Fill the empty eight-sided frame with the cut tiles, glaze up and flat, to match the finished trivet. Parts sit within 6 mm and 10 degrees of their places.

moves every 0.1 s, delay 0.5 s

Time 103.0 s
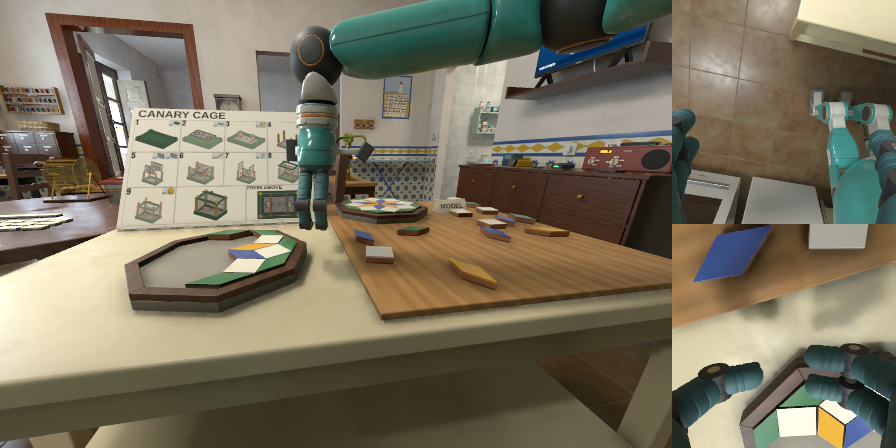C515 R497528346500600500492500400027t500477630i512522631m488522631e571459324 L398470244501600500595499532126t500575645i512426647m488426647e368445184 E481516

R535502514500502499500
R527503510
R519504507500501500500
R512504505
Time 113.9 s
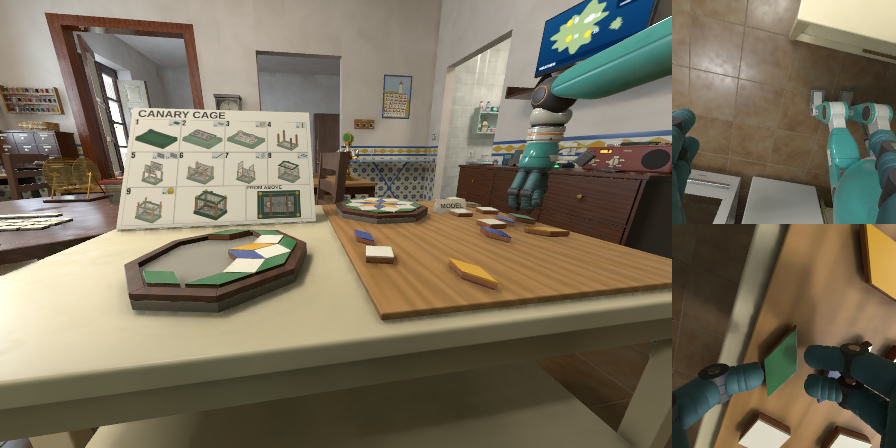C515 R606530381500600500417500445027t500477630i512521631m488521631e605460307 L398470244501600500595499532126t500575645i512426647m488426647e368445184 E481516

hold
hold
hold
Rt500507500i500495500m500495500
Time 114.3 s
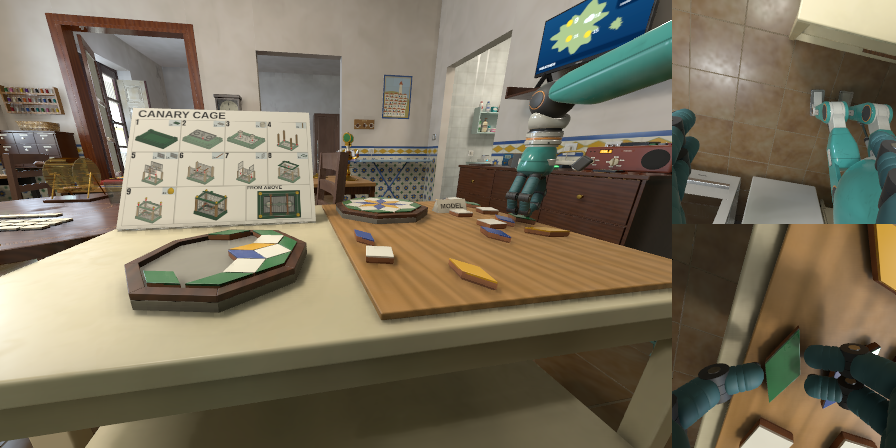C515 R607533382500600500416500446027t500477630i512521631m488521631e604462308 L398470245501600500595499532126t500575645i512426647m488426647e368445185 E481516

hold
Ri500495500m500495500
Rt500500499i500499499m500499499
Rt500502497i500498498m500498498
R500502500i500498498
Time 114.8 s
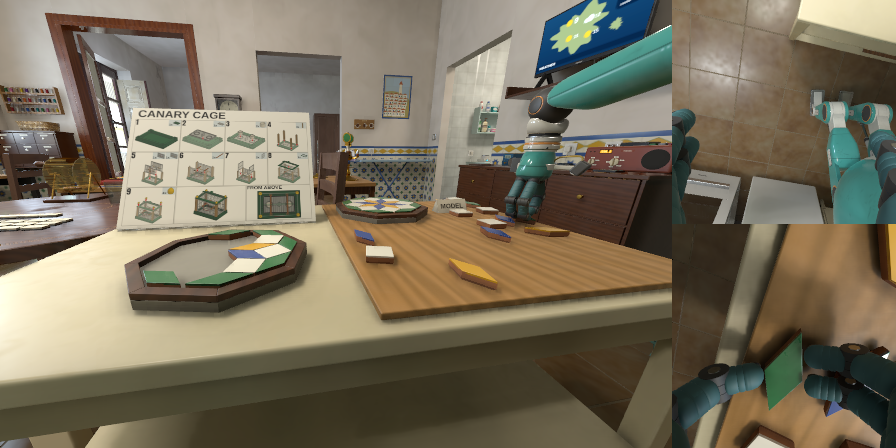C515 R607534382500600500416500446027t500478630i512521631m488521631e604463308 L398470244501600500595499532126t500575645i512426647m488426647e368445184 E481516

R500498500t500504498i500497499m500497499
R500491500
R494485498t500505498m500496499
R485483494i500496498m500495498
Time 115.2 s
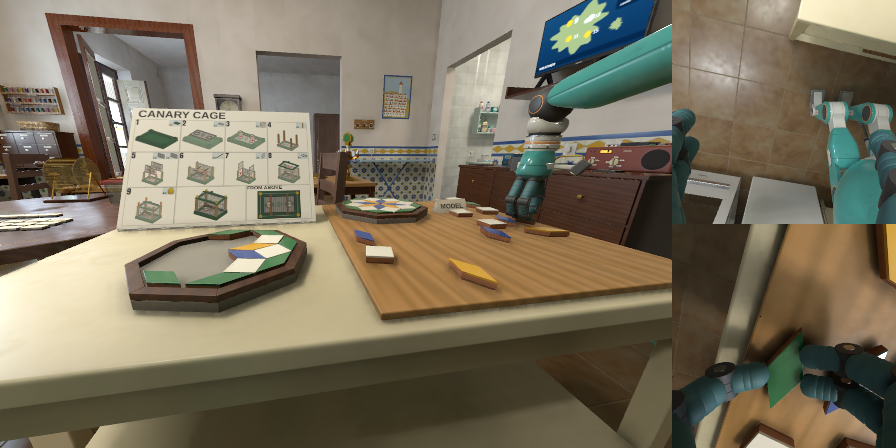C515 R607534382500600500416500446021t500481630i512518631m488518631e604462308 L398470244501600500595499532126t500575645i512426647m488426647e368445185 E481516

R474485491500499500500t500505498e506485493 Le500500501
R464490487
R456496484499499500500
R451499482499499500500
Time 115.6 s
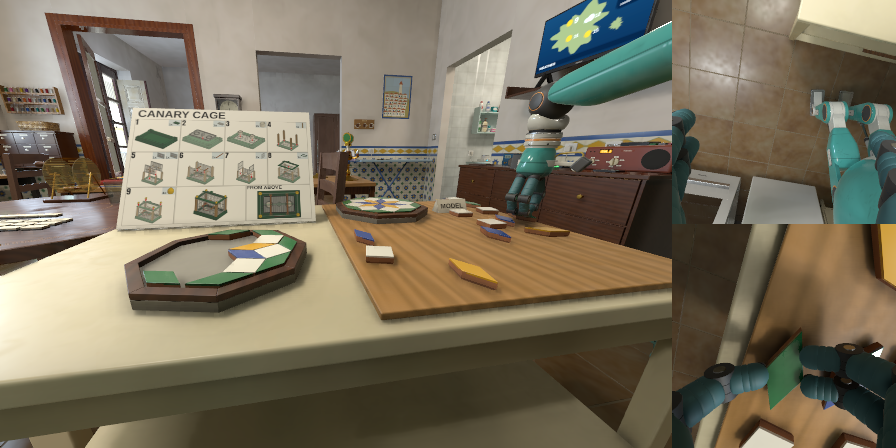C515 R606531382500600500416500446021t500481629i512518631m488519631e604461308 L398470244501600500595499532126t500575645i512426647m488426647e368445184 E481516

R449499482500498500500
R448499482
R448500482499499501500e493495504
R449500481499499501500e491497507
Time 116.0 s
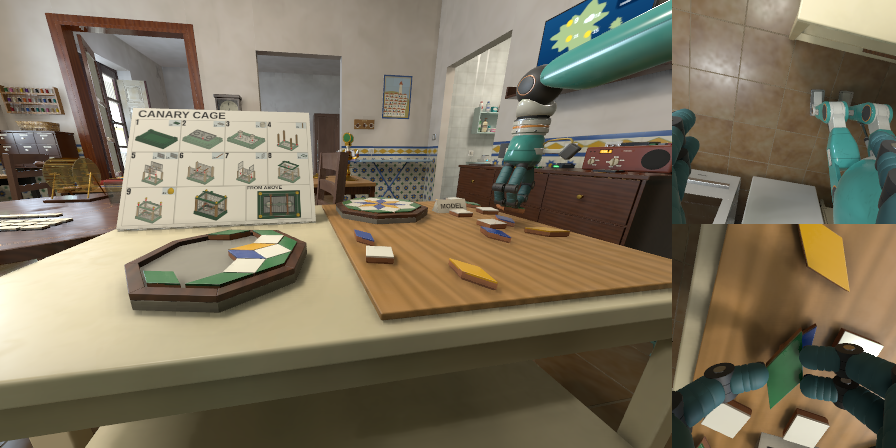C515 R591526376500600500417500445020t500481630i512518630m488518631e607456305 L398470244501600500595499532126t500575645i512426647m488426647e368445185 E481516

R449500481499498500500e488501510
R449500481e485502512
R448500482500499500500e482500513
R449500482500499501500
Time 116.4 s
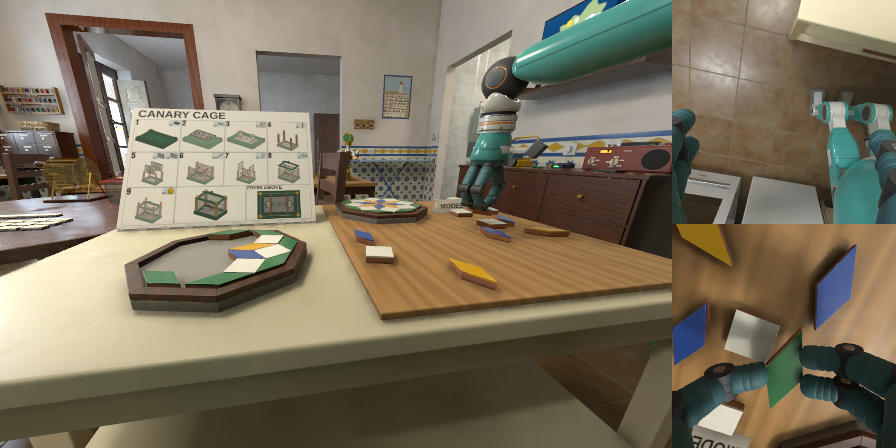C515 R571526370501600501418501443020t500481630i512518630m488518631e607455305 L398470244501600500595499532126t500575645i512426647m488426647e368445185 E481516

R448500481499498501500
R448500481
R449500482500499500500
R448500482500498500500e466501516
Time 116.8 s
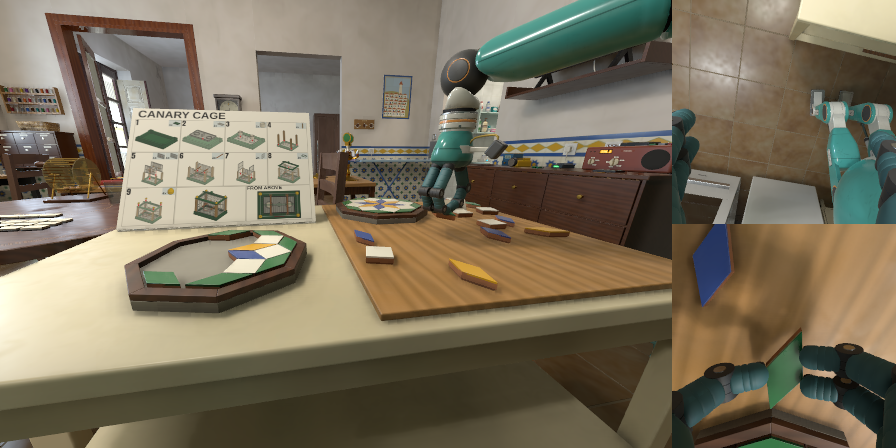C515 R546526361501600500419501441020t500481630i512518630m488518631e600455310 L398470244501600500595499532126t500575645i512426647m488426647e368445184 E481516

R448500481
R449500481500499500500
R449500482500498500500
R449499482e457503510
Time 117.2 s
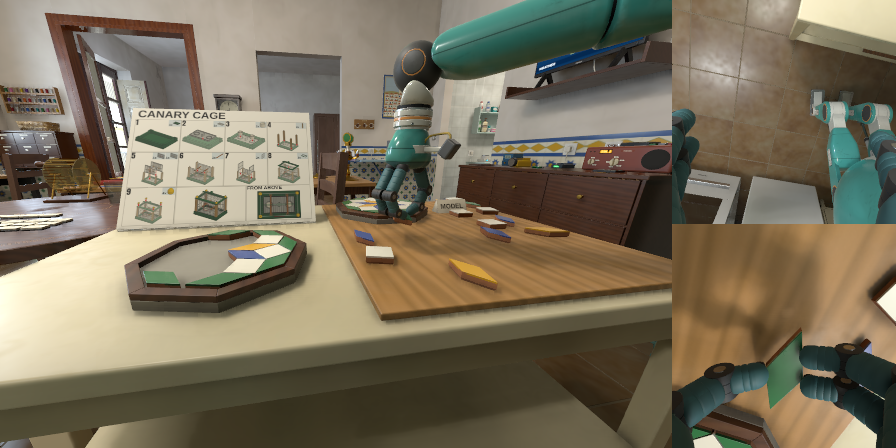C515 R524526353500600500420500440020t500481630i512518630m488518631e588456317 L398470244501600500595499532126t500575645i512426647m488426647e368445185 E481516

R449499482500499501500e457499507
R449500481500499501500
R449500481500498500500
R449500482
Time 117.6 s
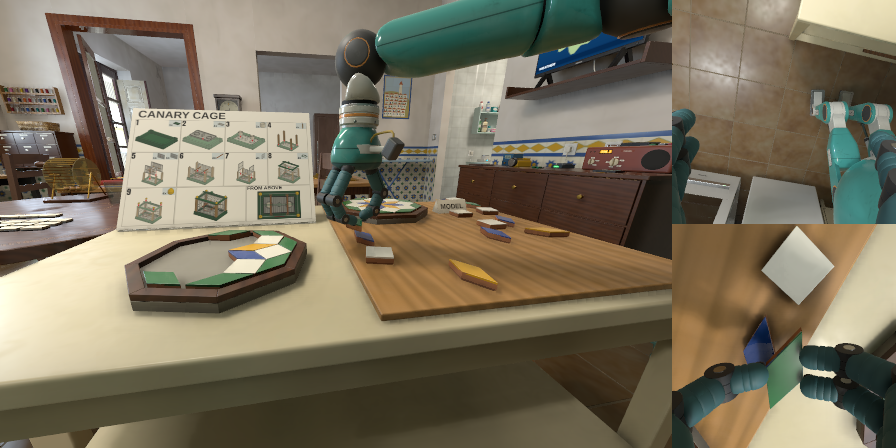C515 R502527345500600500422500438020t500481630i512518630m488518631e572458323 L398470244501600500595499532126t500575645i512426647m488426647e368445184 E481516

R448500482500499501500
R448500481500499501500e450501492
R450500482500498500500t500506497i500496500
R452500483
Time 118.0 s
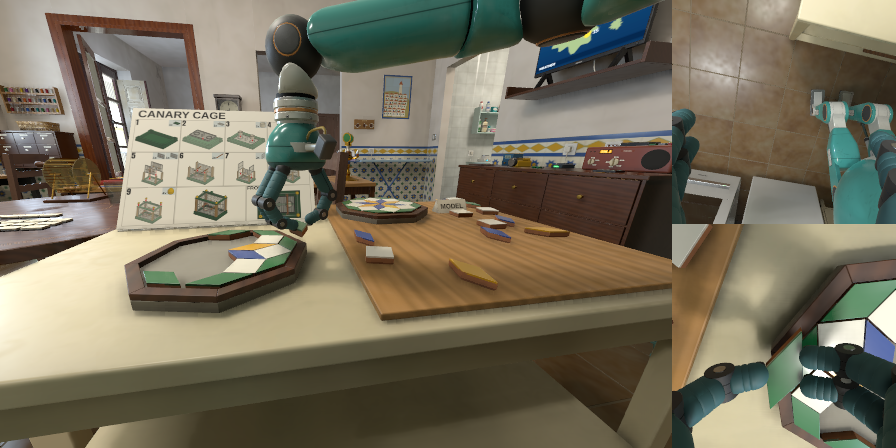C515 R479526337500600500423500436020t500481630i512518630m488518631e552458325 L398470244501600500595499532126t500575645i512426647m488426647e368445185 E481516

R457503484500499501500
R464502487500499501500
R472504490500498501500
R481505494
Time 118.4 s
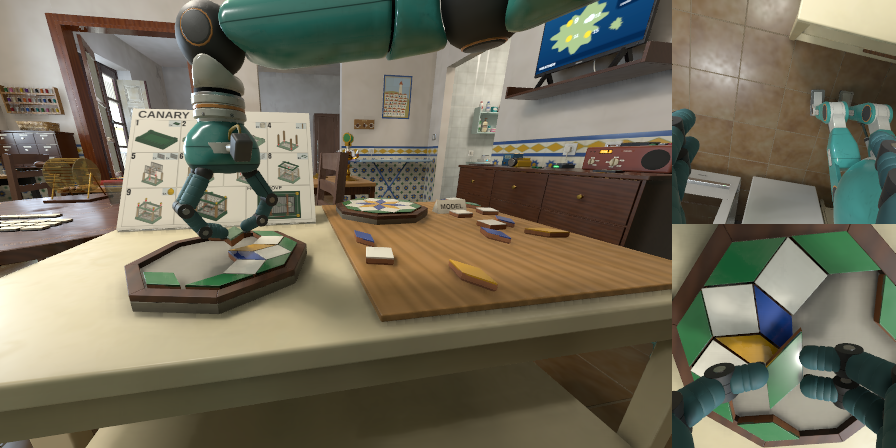C516 R457526329500600500424500435020t500481630i512518631m488518631e531460322 L398470244501600500595499532126t500575645i512426647m488426647e368445184 E481516

R489505497
R496502499
hold
hold
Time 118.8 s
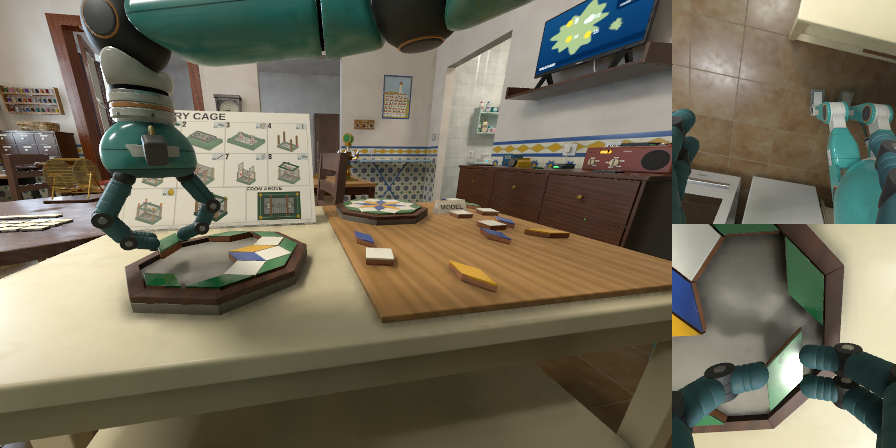C515 R442528324500600499425500434020t500481630i512518632m488518631e518462317 L398471244501600500595499532126t500575645i512426647m488426647e368445184 E481516

R500500500
hold
R501502501500501499500
R502504501
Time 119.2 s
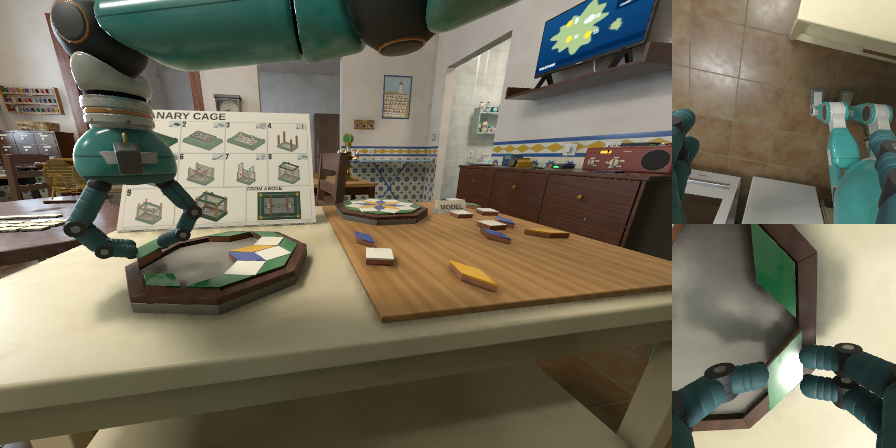C515 R438529323499600500426499433020t500481630i512518632m488518631e512464314 L398471244501600500595499532126t500575645i512426647m488426647e368445184 E481516

R502508501500501500500i500496498
R501510500
R500509500e498500500
R498505499e497499499
hold
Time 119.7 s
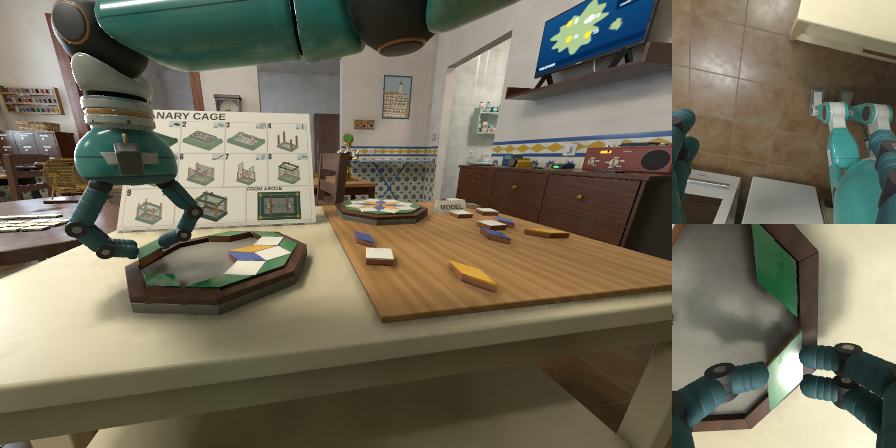C515 R438530323500600500425500434020t500481630i512518632m488518631e512464314 L398471244501600500595499532126t500575645i512426647m488426647e368445184 E481516

R499500499
hold
hold
Rt500504497i500497498m500496498
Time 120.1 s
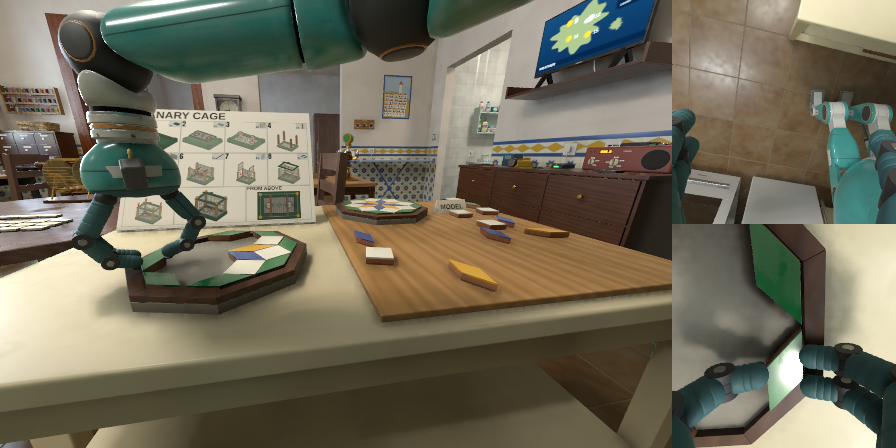C515 R439533323500600500425500434020t500481630i512518632m488518631e512465314 L398471244501600500595499532126t500575645i512426647m488426647e368445184 E481516

Rt500501499i500499499m500499499
Rt500499500i500501500m500501500
Rt500498500i500502500m500503500
Rt500497500i500504500m500504500
Rm500502500
Ri500502500
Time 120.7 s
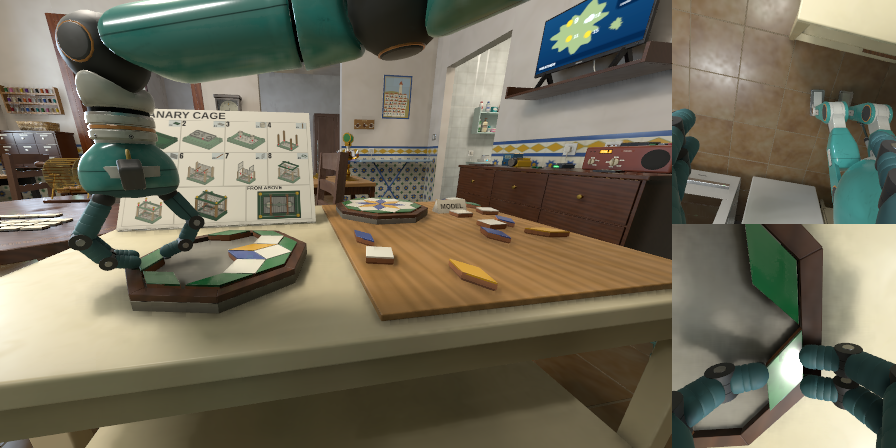C515 R438533323500600500425500434020t500481630i512518631m488518631e512465314 L398470244501600500595499532126t500575645i512426647m488426647e368445184 E481516

hold
R500499501i500500499
R501494500
R503488500t500496500i500503499m500504500
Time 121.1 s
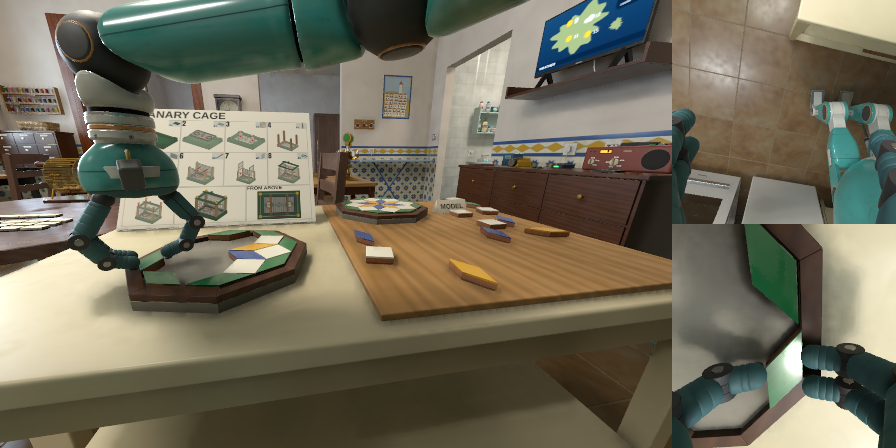C515 R438533323500600500425500434025t500479629i512521631m488521631e512465314 L398470244501600500595499532126t500575645i512426647m488426647e368445184 E481516

R512488501500503500500t500494500i500506500m500506500
R522492503500506500500
R533496505500510500500
R540498505500513500500
R545499505500514499500e544493515
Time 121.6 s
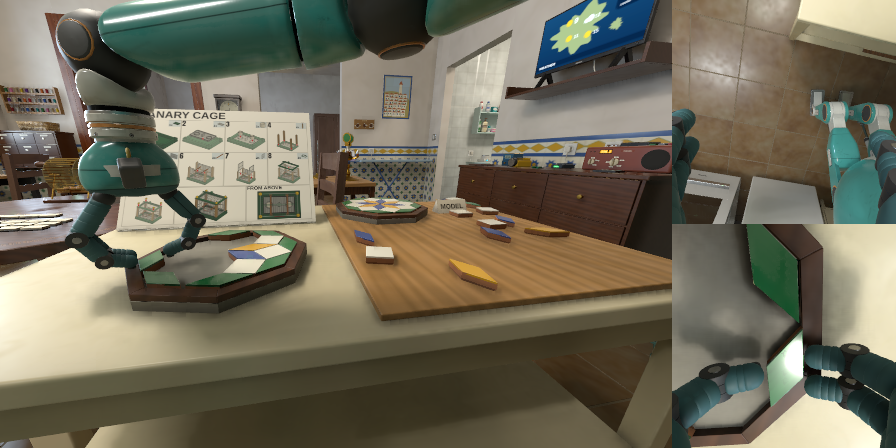C515 R439532323500600500425500434027t500478629i512522631m488521631e513463315 L398470244501600500595499532126t500575645i512426647m488426647e368445184 E481516

R547499506499514499500e545491512
R549500506499514500500
R549499506500514500500
R549501506500514499500
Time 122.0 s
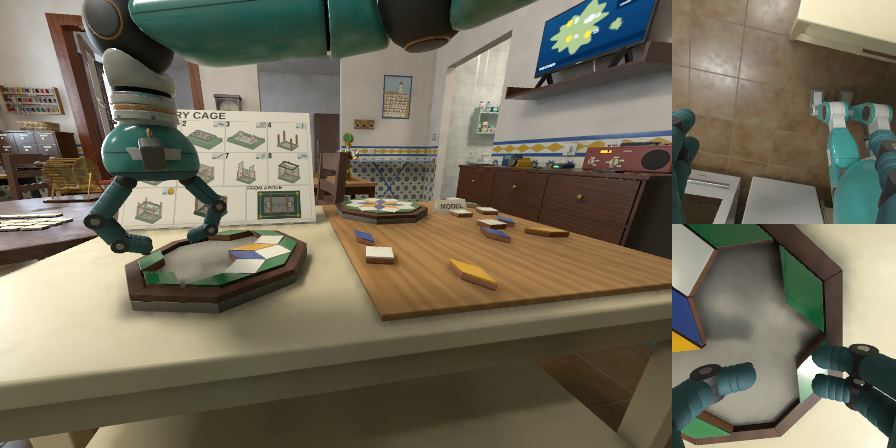C515 R450528324500600500418500443038t500472629i512527631m488527631e526461321 L398470244501600500595499532126t500575645i512426647m488426647e368445184 E481516

R549500506500514499500
R549500506499514500500e546495497
R548500506499513500500e545494494
R547501506500513499500e544493491
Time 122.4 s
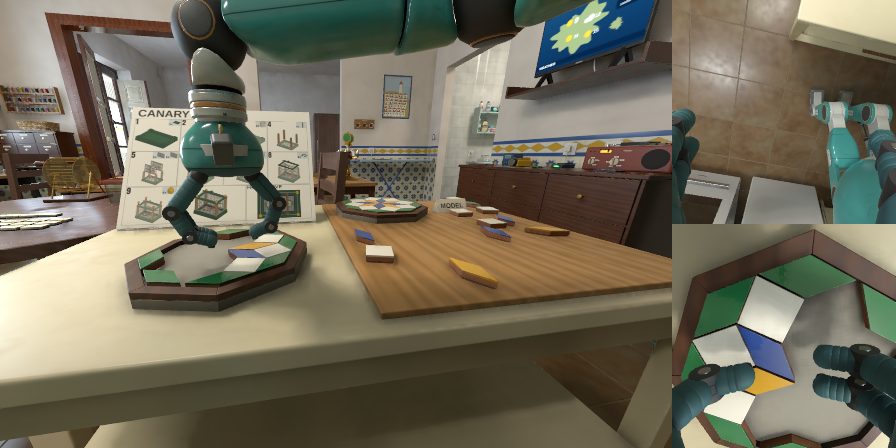C516 R474530332499600500408500461039t500472629i512527631m488527631e551460330 L402472250501600501595499532126t500575645i512426647m488426647e372447190 E481516

R544501505500514499500
R537502505500514500500
R531504504499513500500
R522504503499511500500
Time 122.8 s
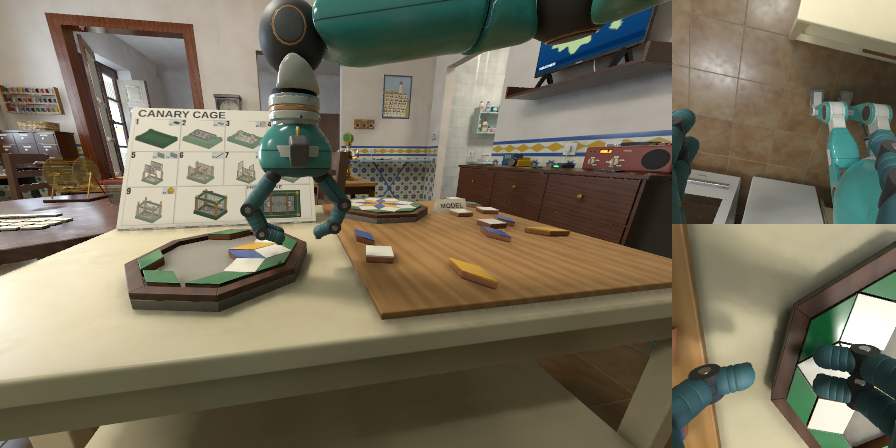C516 R496530334499600500402500482039t500472629i512527631m488527631e572458329 L402472250501600500595499532126t500575645i512426647m488426647e372447190 E481516

R515504502500508500500
R507503501500504499500
hold
hold
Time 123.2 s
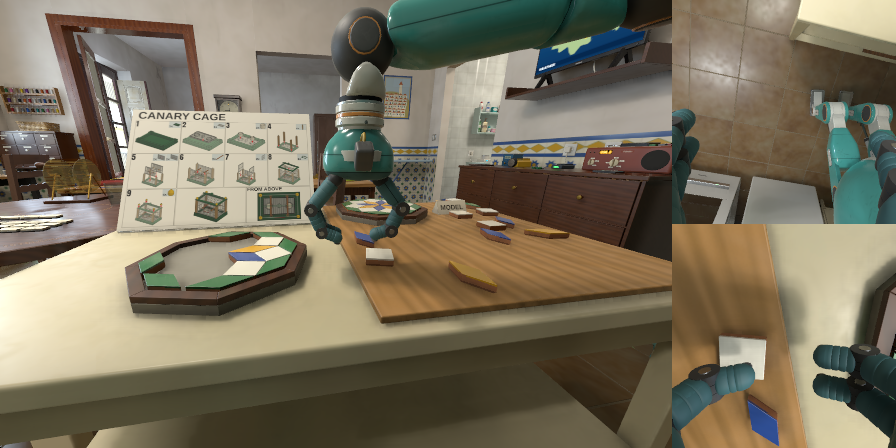C515 R509529331500600500400500502039t500472629i512527631m488527631e583456319 L398471244501600500595499532126t500575645i512426647m488426647e368445184 E481516

hold
R500504500
R500509500
R500511500
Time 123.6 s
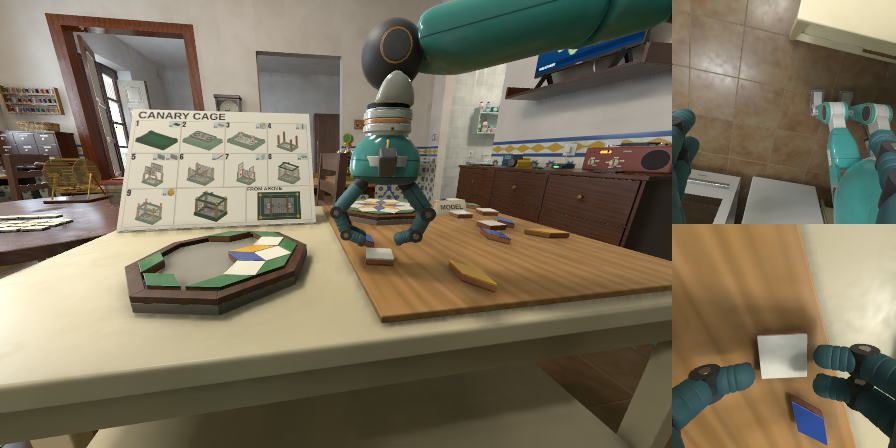C515 R515531332500600500401500512039t500472629i512527631m488527631e586456318 L398471244501600500595499532126t500575645i512426647m488426647e368445184 E481516

R500509500
R500505500
hold
hold
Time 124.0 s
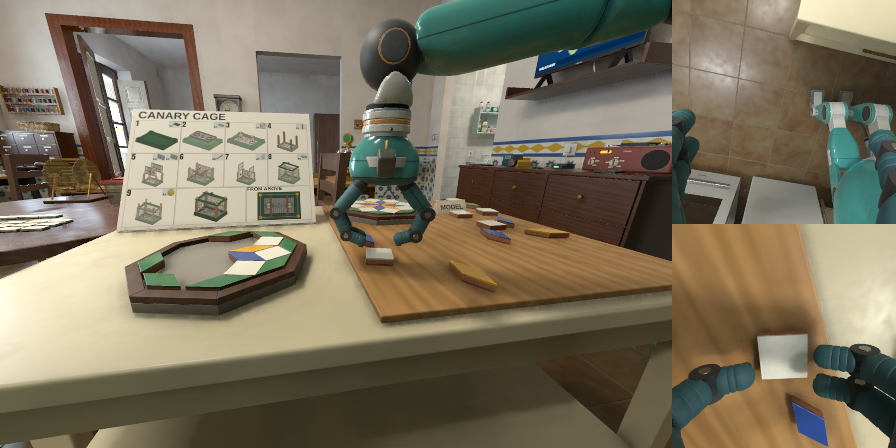C515 R515532331500600500401500511039t500472629i512527631m488527631e586457318 L398471244501600500595499532126t500575645i512426647m488426647e368445184 E481516

Rt500507500i500495500m500495500
hold
Ri500495500m500495500
Rt500499500i500499500m500499500
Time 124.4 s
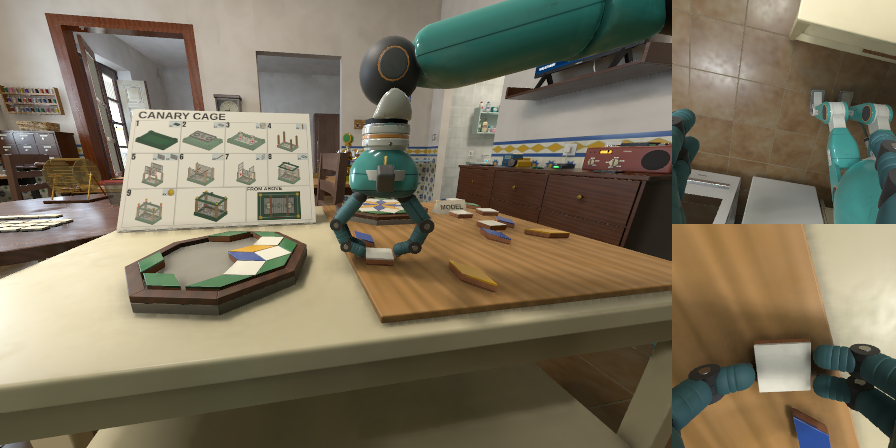C515 R515535332500600500401500511039t500472629i512527631m488527631e586458319 L398471244501600500595499532126t500575645i512426647m488426647e368445184 E481516

Rt500501498i500499499m500498499
Rt500502498i500498499
R500497500t500504498i500498499m500497499
R500490500
R494485499i500497499
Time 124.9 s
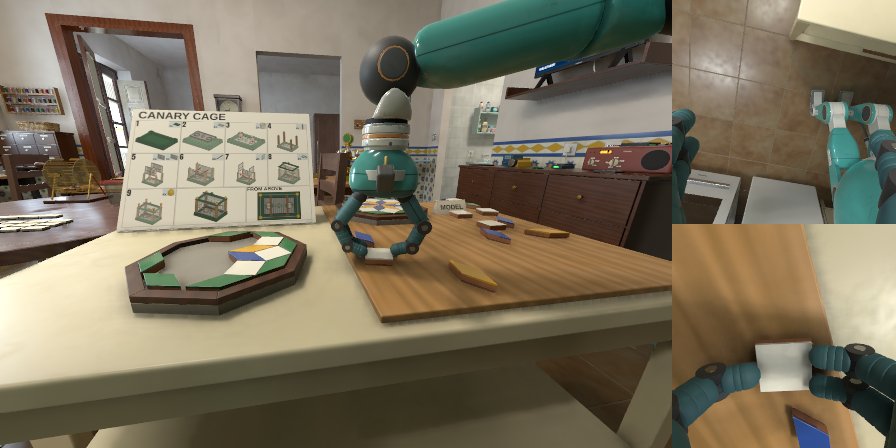C515 R514535332500600500401500511032t500475630i512524631m488524631e586458319 L398471244501600500595499532126t500575645i512426647m488426647e368445184 E481516

R485484497t500505498m500496499
R473487495i500496499e478493508
R462491494500499500500
R455495492
R451498491500499500500
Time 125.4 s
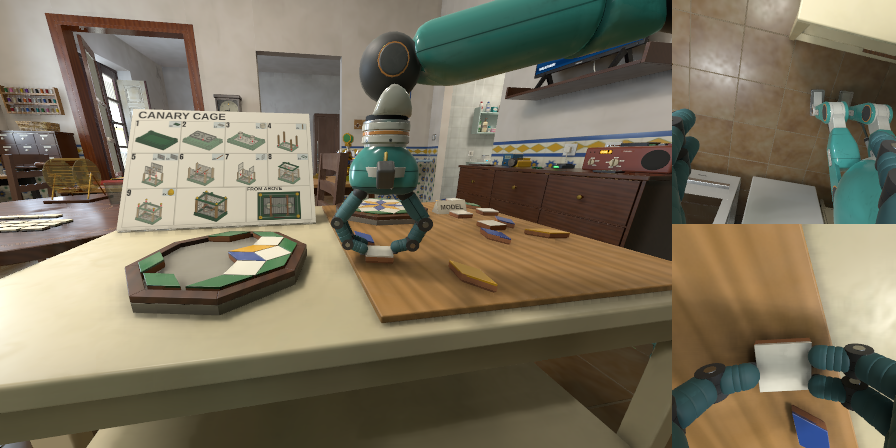C515 R514532331500600500401500511032t500475630i512524631m488524631e585457318 L398471244501600500595499532126t500575645i512426647m488426647e368445184 E481516

R448500490500499500500
R447500491500498501500e449501504
R447499491
R448500491
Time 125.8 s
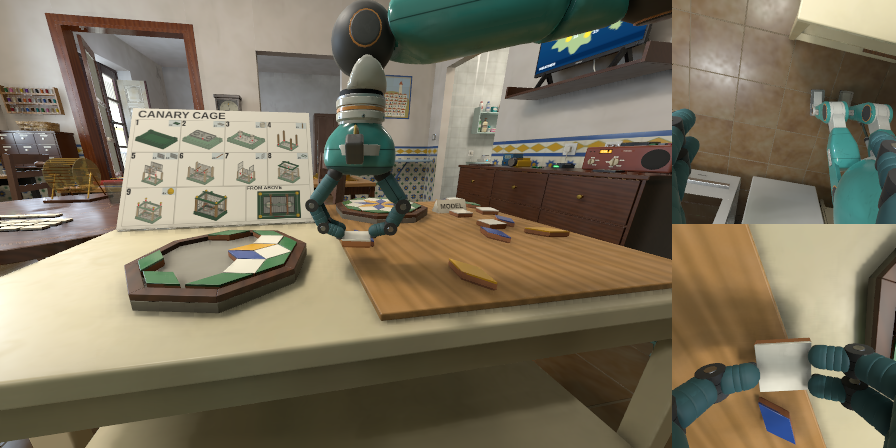C515 R501527330500600500401500511032t500475630i512524631m488524631e572455323 L398470244501600500595499532126t500575645i512426647m488426647e368445185 E481516

R449501490500499500500
R451500491501498500500
R457501492
R464503494500499501500
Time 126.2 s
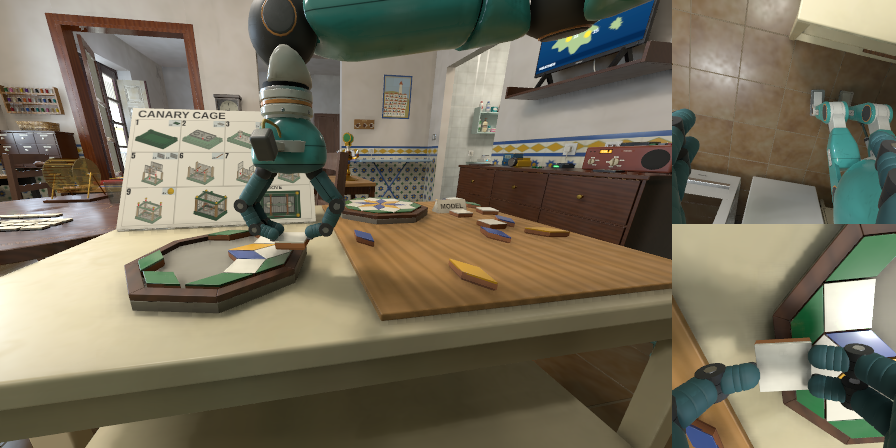C515 R479526326500600500400500508032t500475630i512524631m488524631e550456325 L398470244501600500595499532126t500575645i512426647m488426647e368444184 E481516

R472504495500499501500e474503491
R481505496e481501493
R489504498500499500500
R495501500
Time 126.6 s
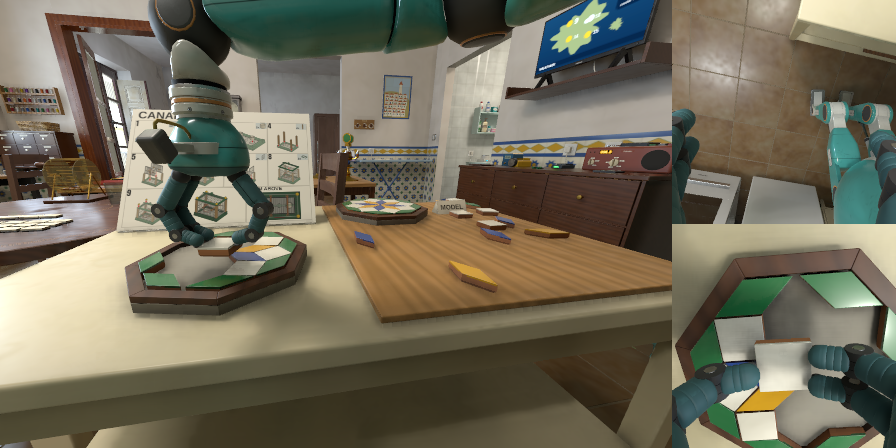C515 R457527322501600500400501507032t500475630i512524631m488524631e529460321 L398471244501600500595499532126t500575645i512426647m488426647e368445184 E481516

hold
hold
hold
R501502501
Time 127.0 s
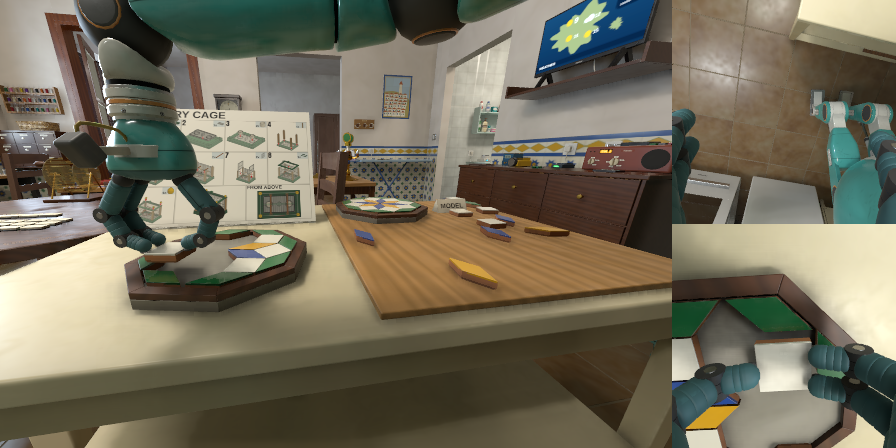C516 R450530325500600500400500506032t500475630i512524631m488524631e524462323 L402472250501600500595499532126t500575645i512426647m488426647e372447190 E481516

R502504502500501500500
R502507502
R501508500
R499507499
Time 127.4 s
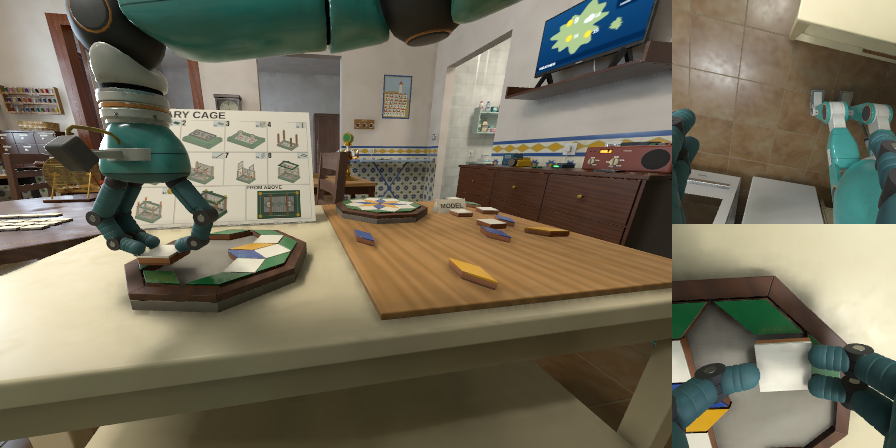C516 R450531325500600500400500505032t500475630i512524631m488524631e524462323 L402472250501600500595499532126t500575645i512426647m488426647e372447190 E481516

R498505499
R499502499
hold
hold
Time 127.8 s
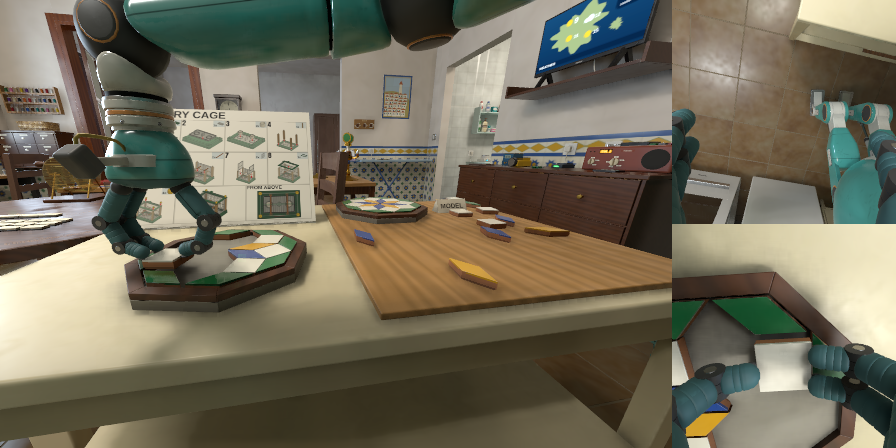C516 R450533325500600500400500506032t500475630i512524631m488524631e524463323 L402472250501600500595499532126t500575645i512426647m488426647e372447190 E481516

hold
R500500500t500503499i500498499m500498499
Rt500499500i500499500m500499500
Rt500498500i500502500m500502500
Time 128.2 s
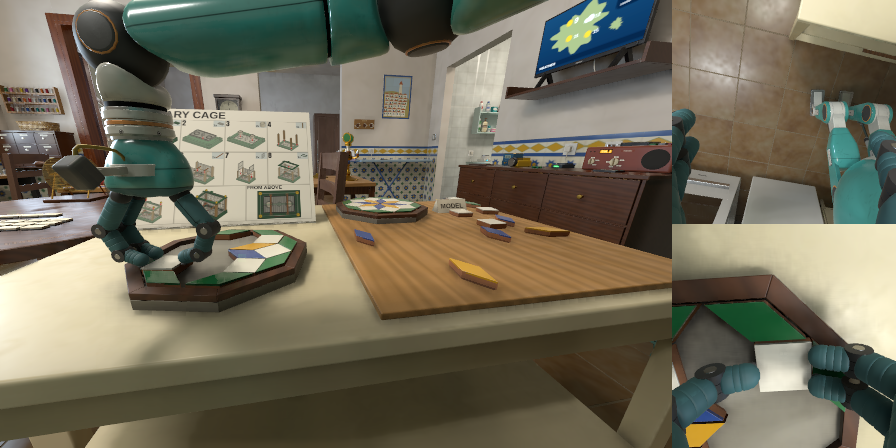C516 R450534325500600500400500506032t500475630i512524631m488524631e524465323 L402472250501600500595499532126t500575645i512426647m488426647e372447190 E481516

Rt500497500i500503500m500503500
Rm500504500
Rm500502500
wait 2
R500496500
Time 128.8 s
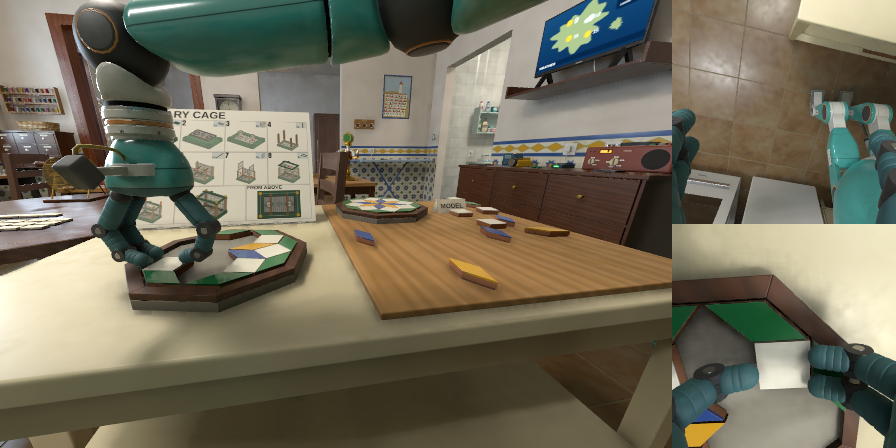C516 R450534325500600500400500506034t500474630i512525631m488525631e524465323 L402472250501600500595499532126t500575645i512426647m488426647e372447190 E481516

R501490500
R507488503t500499500i500501500
R518491507500499500500
R530495512
R539498515500498500500e539493512
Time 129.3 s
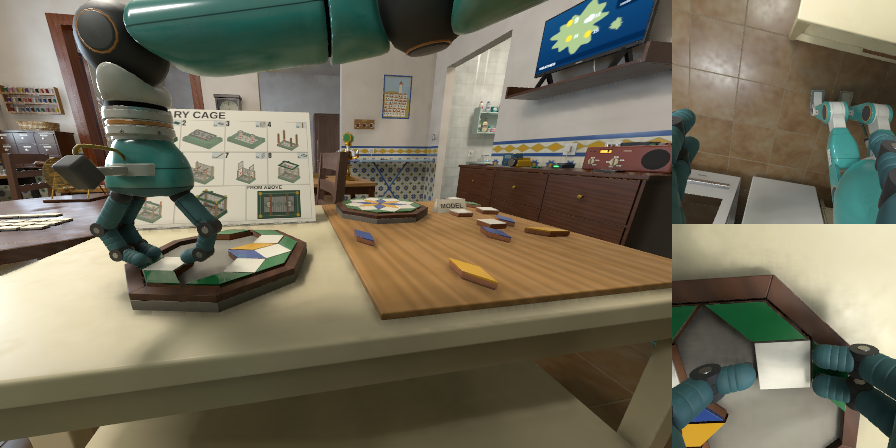C516 R450534325500600500400500506038t500472630i512527631m488527631e524464323 L402472250501600500595499532126t500575645i512426647m488426647e372447190 E481516

R545499518500497500500
R549499520
R551500520500498500500
R551500520500497500500e550496503
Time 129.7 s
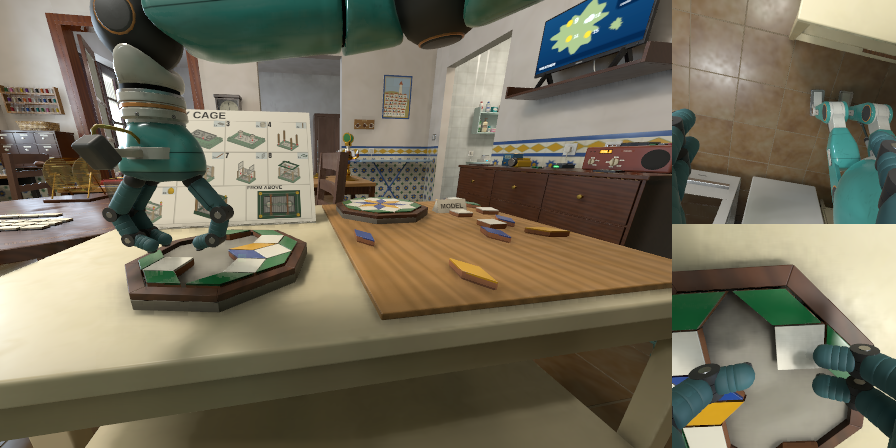C515 R453528323500600500400500505039t500471630i512527631m488527631e527460321 L398470244501600500595499532126t500575645i512426647m488426647e368445185 E481516

R551500520e546496500
R551500520500498499500e545497497
R551500520500497499500e545497494
R551500521500497500500e545497491
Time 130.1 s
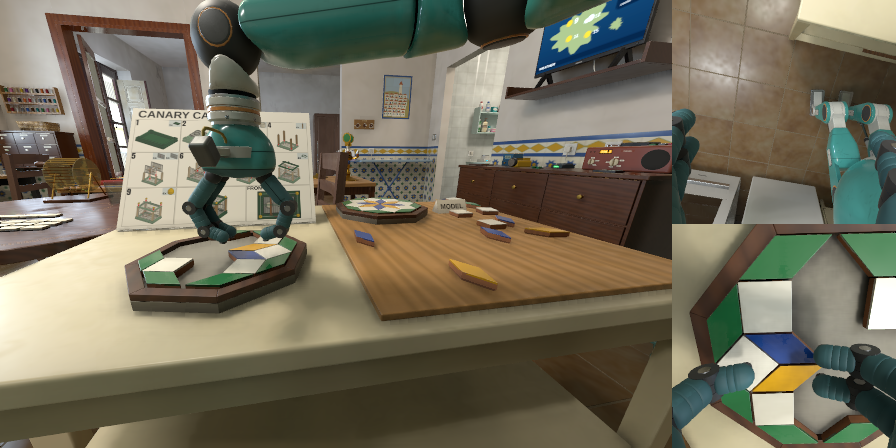C515 R474528331500600500400500501039t500471630i512528631m488527631e548459325 L398470244501600500595499532126t500575645i512426647m488426647e368445184 E481516

R552501520500498500500e542496489
R551499520500498500500
R551500520500498499500
R551500521500498499500
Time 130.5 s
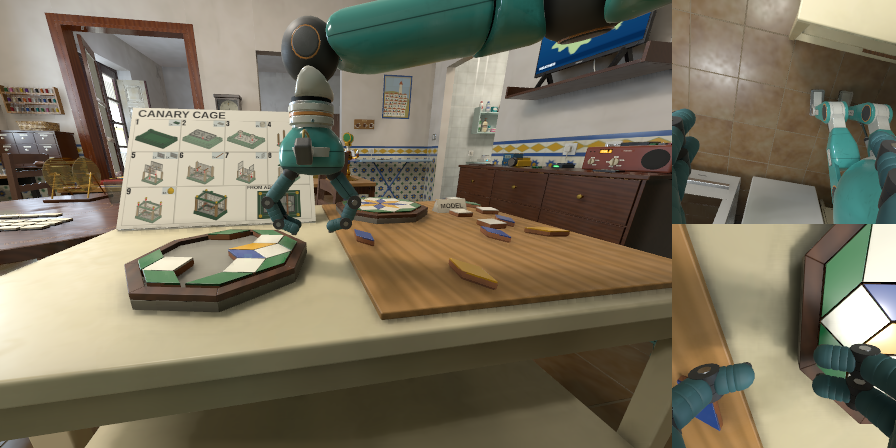C516 R497529343500600500400500498039t500471630i512528631m488527631e567459330 L402472250501600501595499532126t500575645i512426647m488426647e372447190 E481516

R550500521500497500500
R551500520
R551501520500498500500e524495484
R551500520500498500500
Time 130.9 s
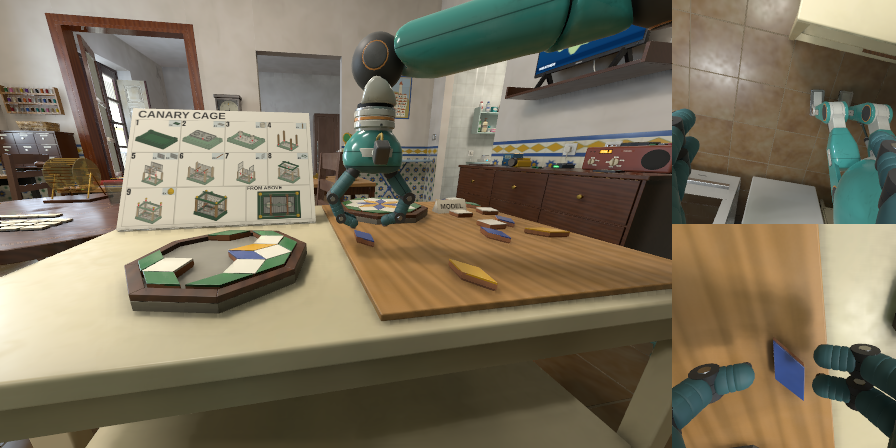C515 R518528348500600500400500494039t500471630i512528631m488527631e586456318 L398470244501600500595499532126t500575645i512426647m488426647e368445184 E481516

R551500521501497500500
R551500520501497499500
R550500520
R548500519500498500500
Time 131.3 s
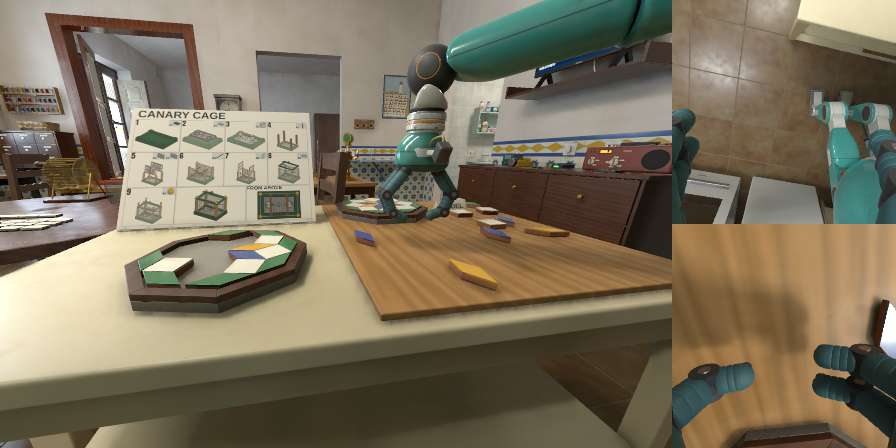C515 R540528356500600500400500491039t500471630i512528631m488527631e598455311 L398470244501600500595499532126t500575645i512426647m488426647e368445184 E481516

R542502517500497500500
R535503515
R528504511501498500500e502499498
R520504508501498500500
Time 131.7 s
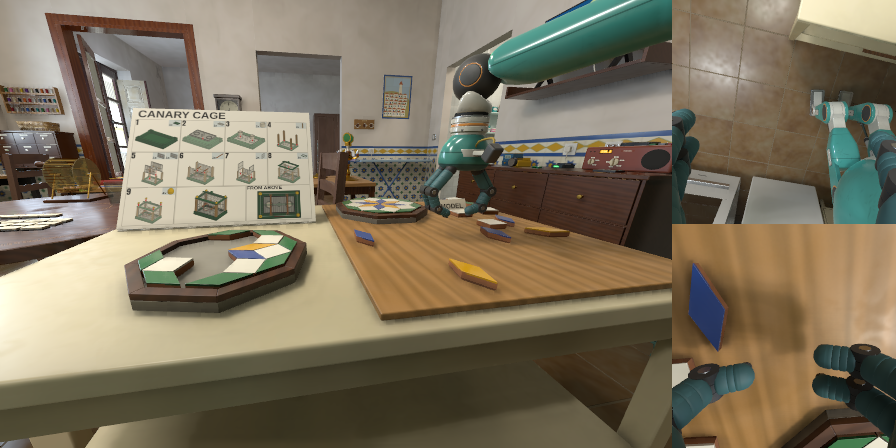C515 R560528364500600500401500487039t500471630i512528631m488527631e604454307 L398470244501600500595499532126t500575645i512426647m488426647e368445184 E481516

R511503505
R504502502
hold
hold
